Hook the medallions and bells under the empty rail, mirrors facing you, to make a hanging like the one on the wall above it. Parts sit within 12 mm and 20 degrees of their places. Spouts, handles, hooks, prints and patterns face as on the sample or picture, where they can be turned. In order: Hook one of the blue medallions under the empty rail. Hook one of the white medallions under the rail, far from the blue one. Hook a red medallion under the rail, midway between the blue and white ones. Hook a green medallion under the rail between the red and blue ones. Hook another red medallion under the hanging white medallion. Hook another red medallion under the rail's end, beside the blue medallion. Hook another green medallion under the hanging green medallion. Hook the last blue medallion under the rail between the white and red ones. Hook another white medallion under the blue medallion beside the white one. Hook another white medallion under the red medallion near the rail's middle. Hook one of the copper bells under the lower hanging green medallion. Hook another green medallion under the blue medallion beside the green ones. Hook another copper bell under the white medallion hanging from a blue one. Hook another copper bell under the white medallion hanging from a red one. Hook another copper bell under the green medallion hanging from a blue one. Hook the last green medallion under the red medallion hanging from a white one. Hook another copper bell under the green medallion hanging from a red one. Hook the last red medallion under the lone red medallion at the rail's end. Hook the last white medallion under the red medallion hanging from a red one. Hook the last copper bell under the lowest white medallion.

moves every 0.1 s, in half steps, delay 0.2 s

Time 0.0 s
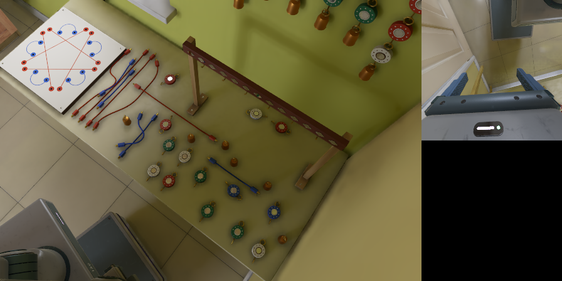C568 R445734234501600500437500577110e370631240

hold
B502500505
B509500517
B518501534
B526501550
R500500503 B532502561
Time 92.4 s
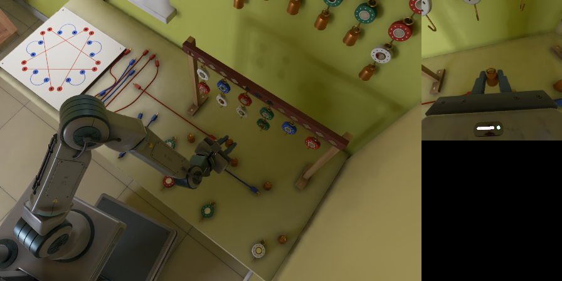C568 R515756347556549567575506434026e430658319

R559450476466496513500
R556472502468502510500
R543494520478504505500
R523504519
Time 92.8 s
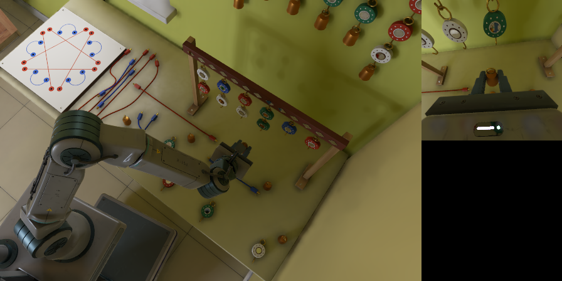C568 R528740338543565562581503441026e431653310

hold
hold
hold
R510500513497500503500
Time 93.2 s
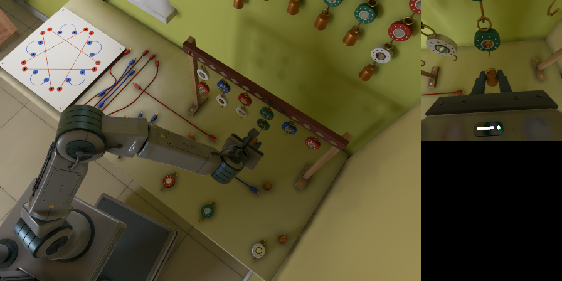C568 R532741341543570557580500440026e431655313

R520500527
R521500531496500502500
R518502525500502500500
R515502520507502495500
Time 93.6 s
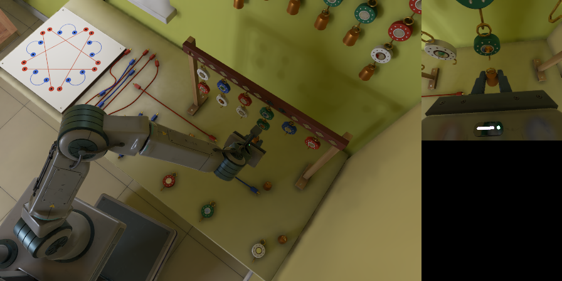C568 R535741345542572556580500440026e433658315

R513508516513500490500
R508510512516500487500
R508512509517500486500
R505512509519500487500
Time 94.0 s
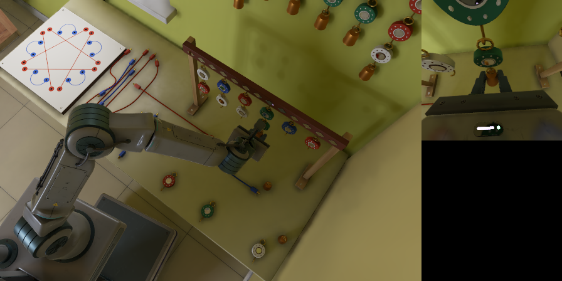C568 R538742349545566560580500440026e435659315

R503510505517500488517
R502504501510500490500
R500500500
hold
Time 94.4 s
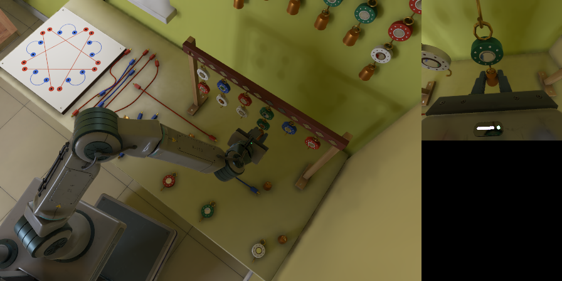C568 R539744350551554567580500440042e438661314

R498498496
R480494473
R459488453499500502516
R440488450493500505500
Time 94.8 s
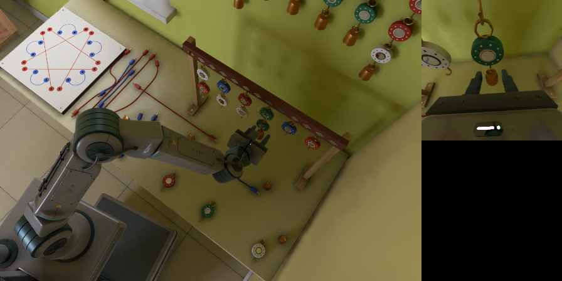C568 R538744350551553567580500440043e437659313

R427496463487498510500
R410506480479498516500
R396512494471498520500
R388516506467498522500
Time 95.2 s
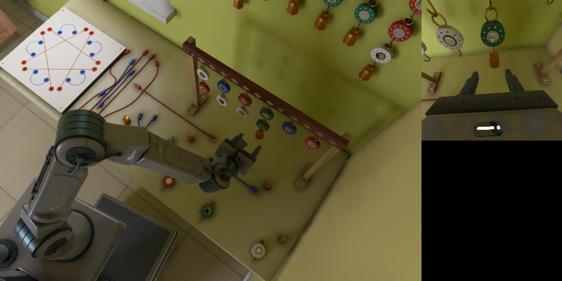C568 R525743340548560564580500440059e427650308

R389522515467498522500
R392526520467496524500
R396528523467496524500e437490526
R396532525465496523500
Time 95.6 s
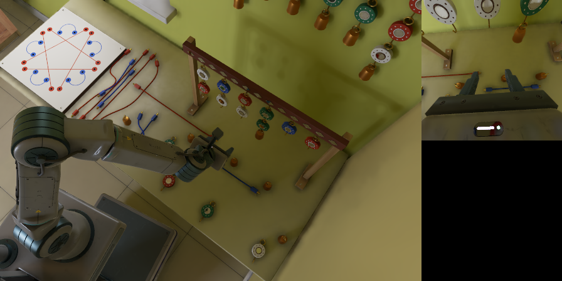C568 R501746341537579548581498441059e412643307

R396536528465496523500
R399540528467498524500
R405544527467498524500
R409554528467496524500
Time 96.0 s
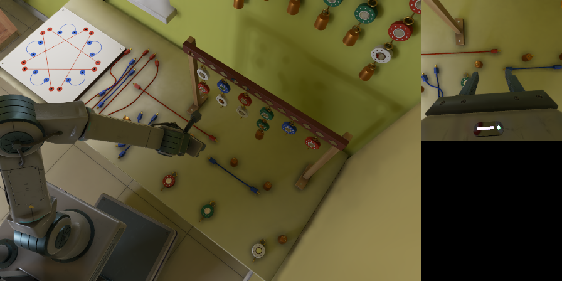C568 R479754347521594528583498444059e399644317

R419562526468496523500
R446560518476498519500
R471548510484500513500
R489528504
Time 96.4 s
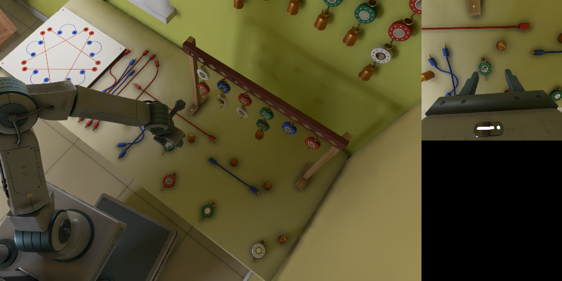C568 R461765352504600505584499446059e392653332

hold
R498500499
hold
R500504500
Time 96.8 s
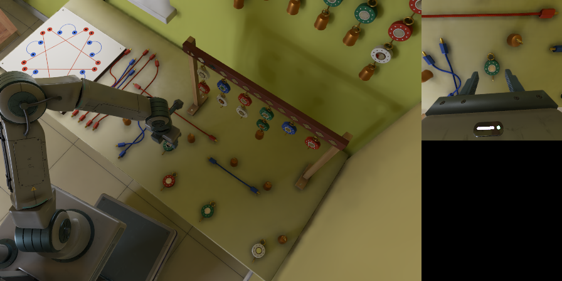C568 R458770353500600500584500446059e393656335

R500524497
R499544494
R499548494
R498538499
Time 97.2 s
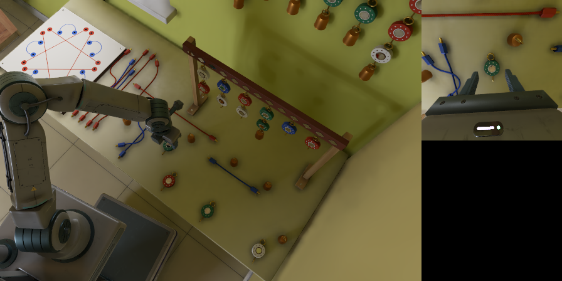C568 R458774353500600500584500446059e395658337

R500524500
R502514501500500500478
R500506500
R500502500
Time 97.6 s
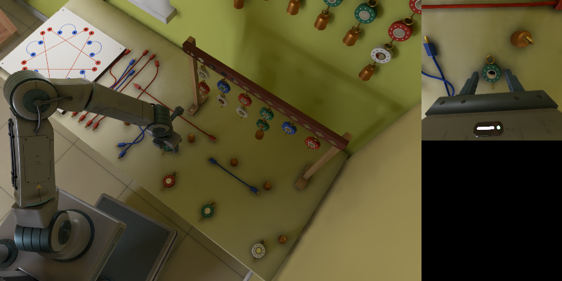C568 R458781352500600500584500446059e397661339

hold
R500498500
R500486500500500500496
R501470498
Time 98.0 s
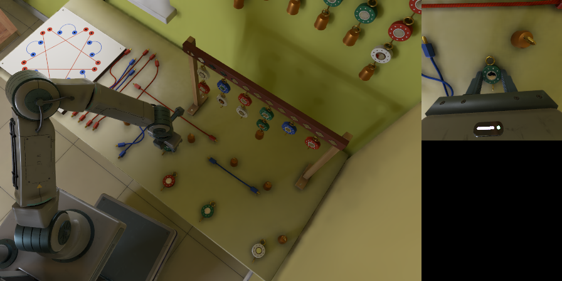C568 R458782352500600500584500446041e397661339

R515450492508500499500
R531432487515500497500
R552424475527500496500
R565426468534500494500
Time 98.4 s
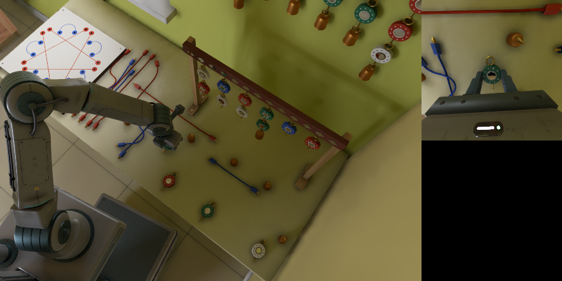C568 R461772351501600506584502446041e397654332

R576430464536500491500
R581434465536500491500e542470428
R582438467535498490500e543480439
R586438465534498487500e542488446
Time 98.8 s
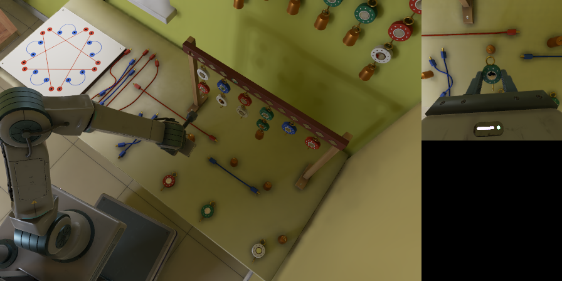C568 R477756344506595531585511448041e406645315

R590440463534500484500
R591442466532500483500
R592444464529500480500
R593446466529502477500
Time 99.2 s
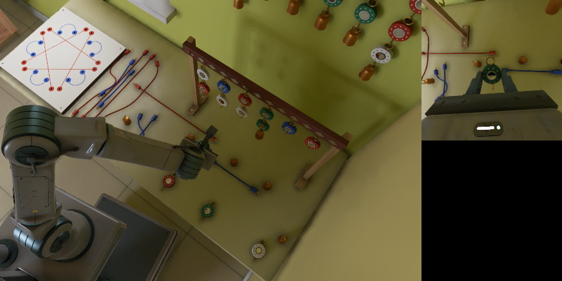C568 R496743336515583553587514452041e415643305

R598448467530506476500
R599448468529508475500
R602450471529512472500
R603452476527514470500
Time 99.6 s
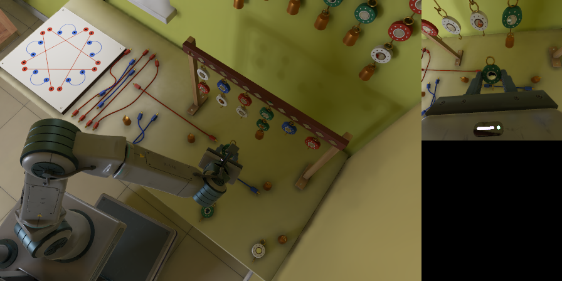C568 R517732329530566569587510452041e426646300

R604460485527516470500
R598468495527518470500
R577482507522516477500
R551494517513510485500
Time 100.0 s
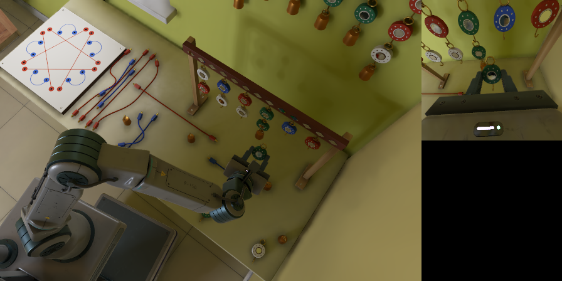C568 R536724326547546575584503445041e434650298

R526498516
R508500506501502498500
hold
hold
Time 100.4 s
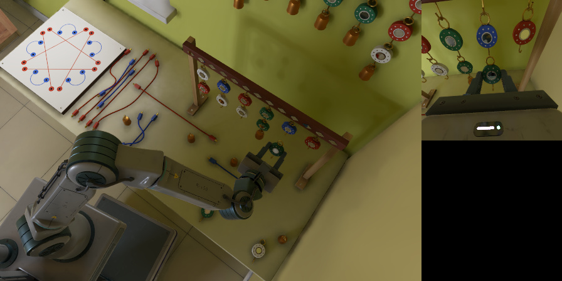C568 R546722328556535575580500440041e440655299

R499500502
hold
R502498507499500502500
R509498518496500505500
R514500524493500505500
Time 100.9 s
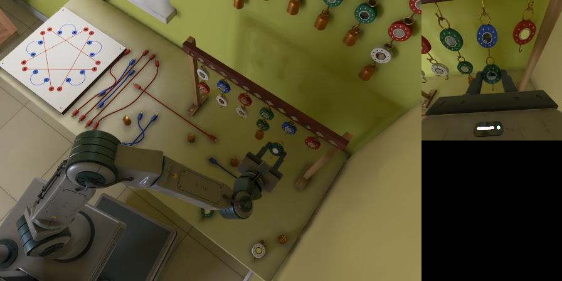C568 R546722328556535575580500440041e440655299

R516502524
R515506520505500497500
R515508520515500489500
R514512517521500484500
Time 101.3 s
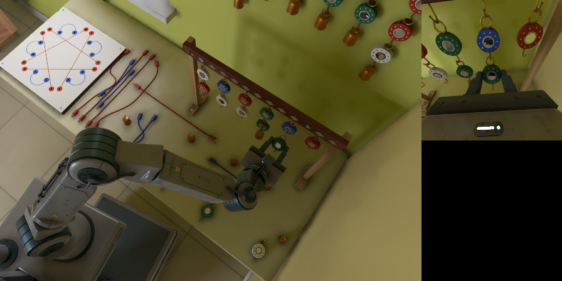C568 R549722333555538574580500440041e441657301

R511516515527500480500e534534510
R510514513528500479500
R510512510528502479500
R506508505521502484517
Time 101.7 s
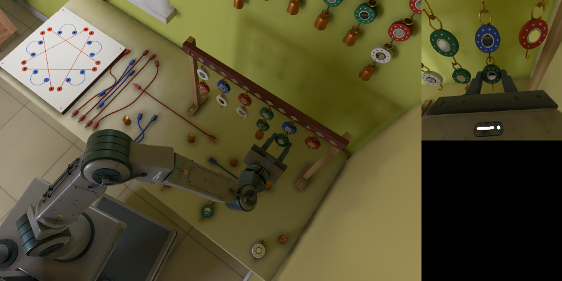C568 R551725337558519579580500440041e448663303

hold
hold
hold
R492498491
